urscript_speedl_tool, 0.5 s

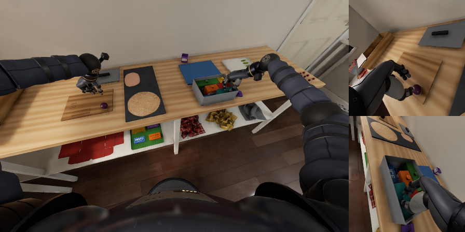R 332 487 542, -2 100 -1, -85 -1 53, 13, tips 15 35 124, 23 62 126, 7 64 125, -10 43 56, -22 42 51. L -423 448 474, 0 100 2, 95 1 -30, 26, tips 15 -26 124, 23 -67 126, 7 -68 126, -10 -40 66, -21 -39 59. Base. Camera 572, 0 82 57, 100 0 0

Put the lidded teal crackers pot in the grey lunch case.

speedl(in_tool([0.000, -0.001, 0.016, 0.00, 0.00, 0.00]), a=5) # right
rq_move(215) # right
set_thumb([-0.003, -0.022, 0.005]) # right
set_index([0.003, 0.016, 0.004]) # right
set_middle([0.000, 0.010, 0.002]) # right
set_ring([0.000, 0.000, 0.000]) # right
set_little([0.000, 0.000, 0.000]) # right
speedl(in_tool([0.000, 0.000, 0.000, 0.00, 0.00, 0.00]), a=5) # left
rq_move(183) # left
set_thumb([0.000, 0.000, 0.000]) # left
set_index([0.000, 0.000, 0.000]) # left
set_middle([0.000, 0.000, 0.000]) # left
set_ring([0.000, 0.000, 0.000]) # left
set_little([0.000, 0.000, 0.000]) # left
set_base([0.000, 0.000, 0.000])
